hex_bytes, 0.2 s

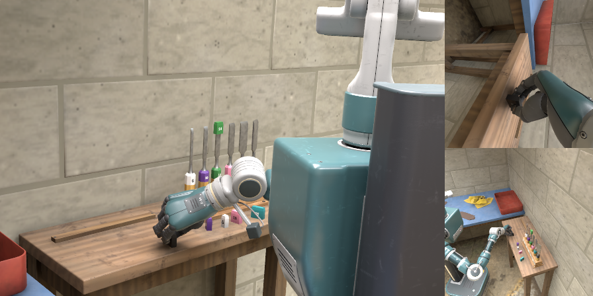R -88 480 1162, -39 71 59, -83 0 -56, 8, tips 15 34 124, 24 57 126, 6 56 125, -10 40 64, -21 39 57. Base. Camera 502, 1 24 97, 100 -5 0

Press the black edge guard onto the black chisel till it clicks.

7677DC7768127F4816FFF8008008007FF7F07FA8008008008017FF7E980380D7E8800800800
